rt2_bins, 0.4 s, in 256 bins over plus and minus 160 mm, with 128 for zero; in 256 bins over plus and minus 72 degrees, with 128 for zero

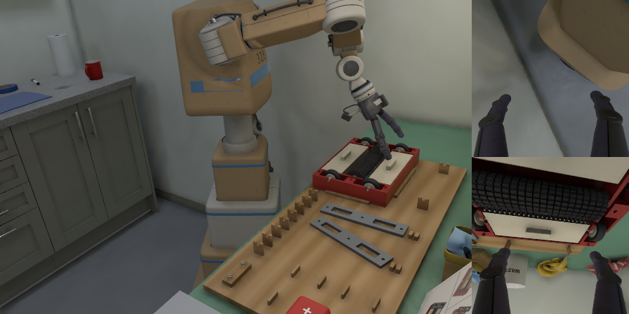R 460 -242 937, 49 -22 -84, 41 91 0, 126, tips 0 -75 146, 0 74 147. L 47 333 463, 8 0 -100, -76 -65 -6, 126, tips 0 75 146, 0 -74 147. Base. Camera 206 -1271 1409, -16 89 -43, 99 13 -9

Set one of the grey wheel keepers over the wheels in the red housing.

0 118 114 127 130 133 127 34 128 138 129 128 118 128 128 128 128 128 128 128 0 128 128 128 128 128 128 128 128 128
